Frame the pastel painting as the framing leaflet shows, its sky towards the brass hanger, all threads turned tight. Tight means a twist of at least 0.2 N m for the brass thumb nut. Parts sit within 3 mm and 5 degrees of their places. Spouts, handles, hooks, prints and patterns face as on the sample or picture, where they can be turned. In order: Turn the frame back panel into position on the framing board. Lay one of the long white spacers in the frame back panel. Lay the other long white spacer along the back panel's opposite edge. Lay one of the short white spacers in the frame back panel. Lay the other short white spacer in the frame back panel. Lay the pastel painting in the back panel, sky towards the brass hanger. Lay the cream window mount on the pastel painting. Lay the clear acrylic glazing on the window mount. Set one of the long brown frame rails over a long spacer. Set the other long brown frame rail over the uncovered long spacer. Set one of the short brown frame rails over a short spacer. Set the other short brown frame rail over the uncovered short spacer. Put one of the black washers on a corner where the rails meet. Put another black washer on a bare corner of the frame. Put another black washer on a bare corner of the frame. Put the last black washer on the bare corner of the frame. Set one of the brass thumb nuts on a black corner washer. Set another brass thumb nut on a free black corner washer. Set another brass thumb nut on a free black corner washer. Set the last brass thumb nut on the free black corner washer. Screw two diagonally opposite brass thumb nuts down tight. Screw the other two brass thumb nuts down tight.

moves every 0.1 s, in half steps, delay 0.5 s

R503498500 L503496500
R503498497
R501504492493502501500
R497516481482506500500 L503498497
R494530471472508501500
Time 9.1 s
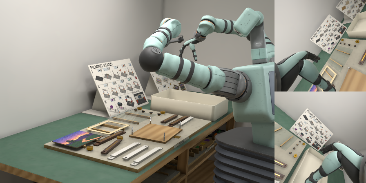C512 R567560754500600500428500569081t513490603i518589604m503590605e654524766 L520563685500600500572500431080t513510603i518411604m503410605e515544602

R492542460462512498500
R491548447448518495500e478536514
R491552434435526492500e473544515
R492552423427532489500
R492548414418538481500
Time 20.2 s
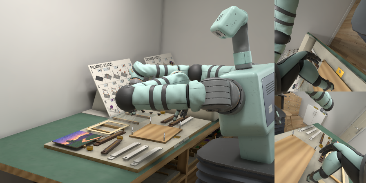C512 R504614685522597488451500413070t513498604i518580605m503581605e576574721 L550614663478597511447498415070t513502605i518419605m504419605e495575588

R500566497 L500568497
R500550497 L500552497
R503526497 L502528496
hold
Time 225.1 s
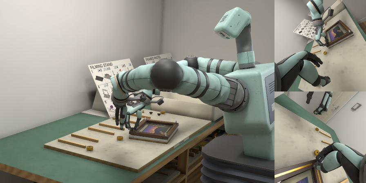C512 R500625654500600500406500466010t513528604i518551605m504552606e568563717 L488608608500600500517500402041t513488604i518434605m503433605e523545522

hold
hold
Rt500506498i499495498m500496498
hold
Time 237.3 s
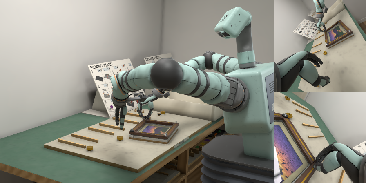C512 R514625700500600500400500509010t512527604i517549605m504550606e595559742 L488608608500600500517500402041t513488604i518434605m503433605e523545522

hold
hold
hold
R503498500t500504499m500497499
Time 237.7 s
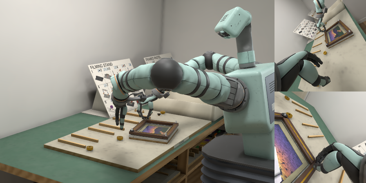C512 R514625701500600500400500509010t512527604i517549605m504550606e595560742 L488608608500600500517500402041t513488604i518434605m503433605e523545522

R503500500t500499500i500501500m500499500
Rm500501500
Rt500498500i500502500m500502500
Rt500498500i500503500m500503500
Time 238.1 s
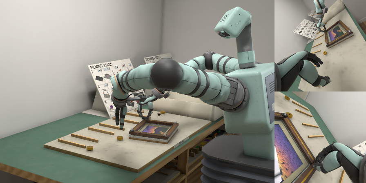C512 R514626701500600500400500509010t513527605i517549605m503550606e595560742 L488608608500600500517500402041t513488604i518434605m503433605e523545522

R502494499t500497500i500503500m500503500
R503478500t500493499i500508500m500509499
R504462505t500495499i500508500m500507499
R509458532t500496500
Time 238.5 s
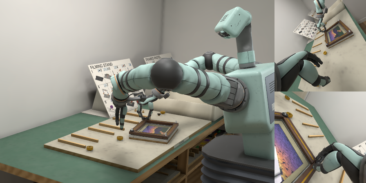C512 R514626701500600500400500509013t513525605i517550605m503551606e595560742 L488608608500600500517500402041t513488604i518434605m503433605e523545522

R514462562
R516476584
R518490595
R518498598
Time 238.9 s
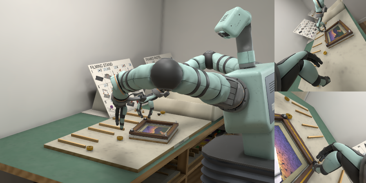C512 R514623701500600500400500509023t513521604i517556605m503557605e595559742 L488608608500600500517500402041t513488604i518434605m503433605e523545522

R518498595
R518498595
R518496595
R519498597e521502506
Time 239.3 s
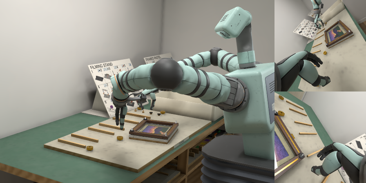C512 R516617715500600500400500509030t513518605i518560605m503560605e603555745 L488608608500600500517500402041t513488604i518434605m503433605e523545522

R520504594
R514528578
R511548559
R509550535
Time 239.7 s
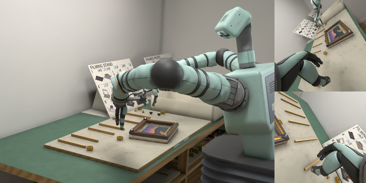C512 R520617736500600499400500509030t513518605i517560605m503560605e613556749 L488608608500600500517500402041t513488604i518434605m503433605e523545522

R505536512
R502518499
hold
hold
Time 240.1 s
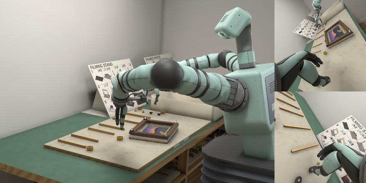C512 R523622755500600499400500509030t513518605i517560605m503560605e617558750 L488608608500600500517500402041t513488604i518434605m503433605e523545522

hold
hold
R503510500
R502522499
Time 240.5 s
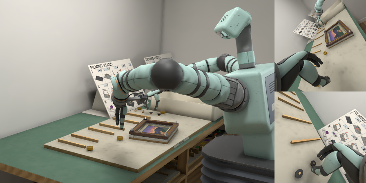C512 R523629758500600500400500509030t513518605i517560605m503560605e617563750 L488608608500600500517500402041t513488604i518434605m503433605e523545522

R502522499500498500500
R502518499
hold
R502500499
hold
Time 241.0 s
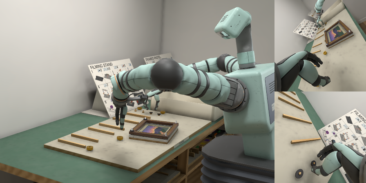C512 R523630758500600500400500509030t513518605i517560605m503560605e617564750 L488608608500600500517500402041t513488604i518434605m503433605e523545522

hold
hold
Rt500506500i500496500m500495500
hold
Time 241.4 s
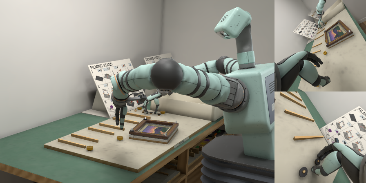C512 R523634758500600500400500508030t513518605i517560605m503560605e616566750 L488608608500600500517500402041t513488604i518434605m503433605e523545522

Rt500506500i500496500
Rt500505500i500496500m500495500
Rt500504500i500496500m500495500
Rt500505500i500496500m500495500
Rt500505500i500496500m500495500
Rt500501500i500499500m500498500
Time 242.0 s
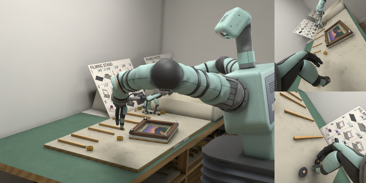C512 R523634758500600500400500508021t513522605i517557605m503556605e616566750 L488608608500600500517500402041t513488604i518434605m503433605e523545522

Rt500504498i500498499m500499499
Rt501509497i500496499m500499499
Rt501512496i500494498m501498498
Rt501510497m501497499
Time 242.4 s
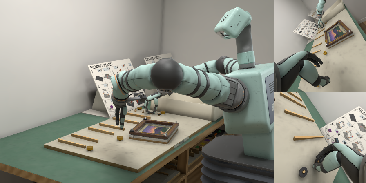C512 R523634758500600500400500508013t513527605i517553605m503551605e616566750 L488608608500600500517500402041t513488604i518434605m503433605e523545522

Rt500510497i500494498m500496499
Rm500496499
Ri499494498
hold
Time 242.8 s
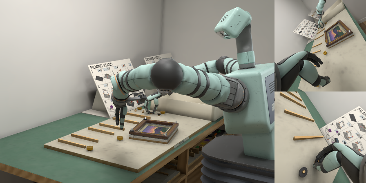C512 R523634758500600500400500508011t513528604i518552605m503551605e616566750 L488608608500600500517500402041t513488604i518434605m503433605e523545522

hold
R502494499
R502490499
R502488499
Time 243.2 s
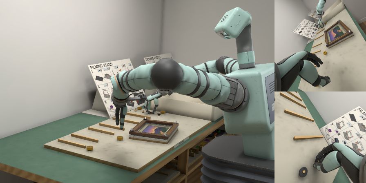C512 R523634758500600500400500508010t513528604i518552605m503550605e616566750 L488608608500600500517500402041t513488604i518434605m503433605e523545522

R503486497
R503482497
R503474497
R505448490500498500500
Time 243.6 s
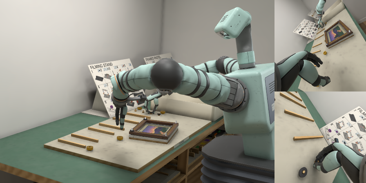C512 R523634758500600500400500508010t513528604i518552605m503550605e616566750 L488608608500600500517500402041t513488604i518434605m503433605e523545522

R510424478500492500500
R522434449500482500500
R533458425500472500500e527472501
R537480411500466500500
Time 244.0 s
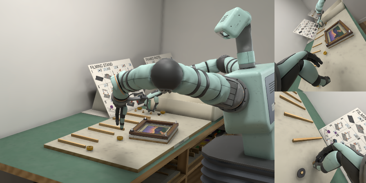C512 R523631758500600500400500508010t513528604i518552605m503550605e616565750 L488608608500600500517500402041t513488604i518434605m503433605e523545522

R537492405500466500500
R539498404499466498500
R540500402499464498500
R540500402499464498500
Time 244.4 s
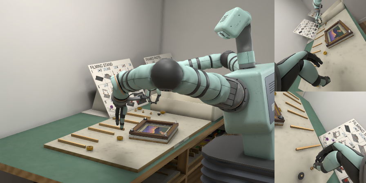C512 R527618750500600500400500498010t513528604i518552605m503550605e621559751 L488608608500600500517500402041t513488604i518434605m503433605e523545522

R540498402499464498500
R540498402497464500500
R540500402497464500500
R539500404499464498500
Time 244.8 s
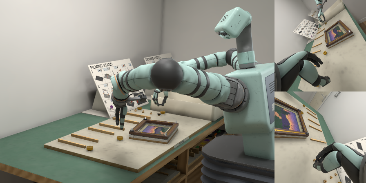C512 R534617730500600501404500473010t513528604i518552605m503550605e626556751 L488608608500600500517500402041t513488604i518434605m503433605e523545522

R537502408499466498500e472500498
R528514428497474500500
R521526453497484500500
R512522477500492500500
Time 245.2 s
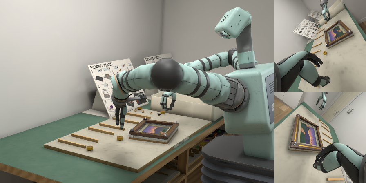C512 R543617709499600501414500448010t513528604i518552605m503550605e628556751 L488608608500600500517500402041t513488604i518434605m503433605e523545522

R505512493
R502506499
R503504500
hold
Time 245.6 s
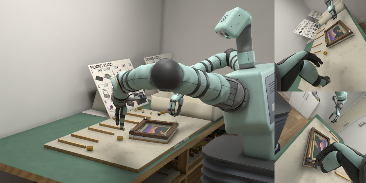C512 R550619692500600500428500431010t513528604i518552605m503550605e623556751 L488608608500600500517500402041t513488604i518434605m503433605e523545522

hold
hold
hold
hold
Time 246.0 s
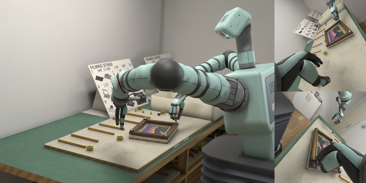C512 R550623690500600500429500429010t513528604i518552605m503550605e621559751 L488608608500600500517500402041t513488604i518434605m503433605e523545522

R502502499
R500508497499500498500
R500508500
R500504503
R502500499
R502498496
R505498496t501510497m500496498
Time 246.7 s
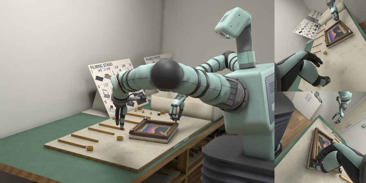C512 R550624690500600500429500429010t513528604i518552605m503550605e621559751 L488608608500600500517500402041t513488604i518434605m503433605e523545522

hold
R506498500
R504498502
R503498503
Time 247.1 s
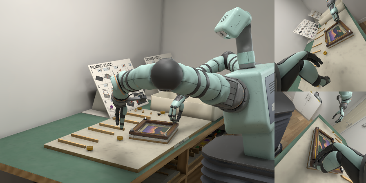C512 R550625690501600500429500429010t513528604i518552605m503550605e620560751 L488608608500600500517500402041t513488604i518434605m503433605e523545522

R500498503
R500500500
hold
hold
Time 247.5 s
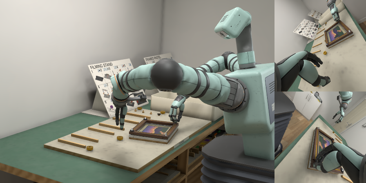C512 R551625690501600500429500429010t513528604i518552605m503550605e621560751 L488608608500600500517500402041t513488604i518434605m503433605e523545522

R502498499
hold
hold
hold
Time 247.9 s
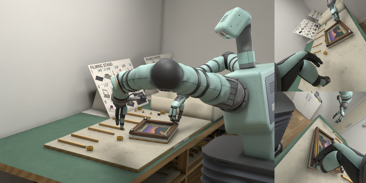C512 R550625690501600500429500429010t513528604i518552605m503550605e621560751 L488608608500600500517500402041t513488604i518434605m503433605e523545522

R502500499t500505499i500497499m500498499
R502502499t500501500i500499500m500499500
Rt500499500i500501500m500501500
Rt500499500i500502500m500502500
Rt500498500i500503500m500503500
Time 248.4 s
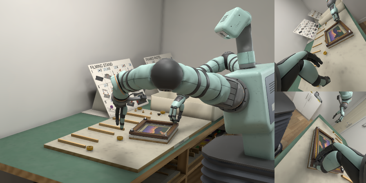C512 R550625690501600500429500429010t513528604i518552605m503550605e621560751 L488608608500600500517500402041t513488604i518434605m503433605e523545522

R504492499t500498500i500503500m500503500
R503476500t500493499i500507500m500508500
R500460506500502500500i500505500
R492458536500514500500t500495500m501506500
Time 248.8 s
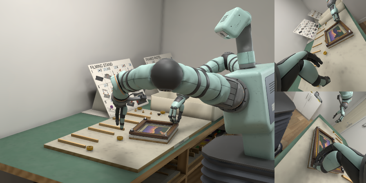C512 R550626690501600500429500429012t513527605i518552605m503550605e620561751 L488608608500600500517500402041t513488604i518434605m503433605e523545522

R483466570500528500500
R479480589500536500500
R477492599501540502500
R475498600501542502500
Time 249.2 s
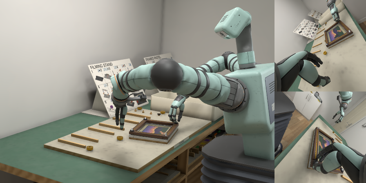C512 R550624690500600500429500429019t513524605i518556605m503554605e621559751 L488608608500600500517500402041t513488604i518434605m503433605e523545522

R475498600500542500500
R475498600500540500500
R475498600503540500500
R475498600503542500500
